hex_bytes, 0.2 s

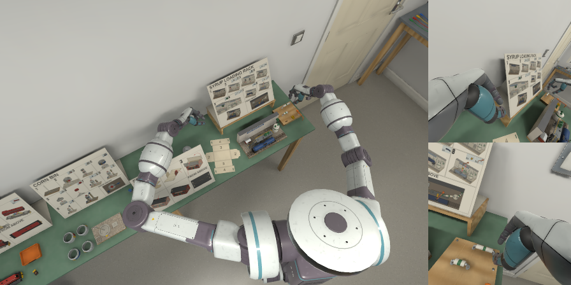R 480 1457 1008, -26 96 -5, -41 -6 91, 13, tips 21 35 153, 23 81 155, 9 54 93. L -116 1272 749, 70 71 7, 10 0 -100, 0, tips 22 -44 153, 24 -72 155, 9 -55 93. Base. Camera 2392, -3 90 43, 100 4 0

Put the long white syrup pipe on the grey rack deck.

8727FC845800800800E4E800800800800800800800800800800800800800800800FFF800800800800800800800800800800800800
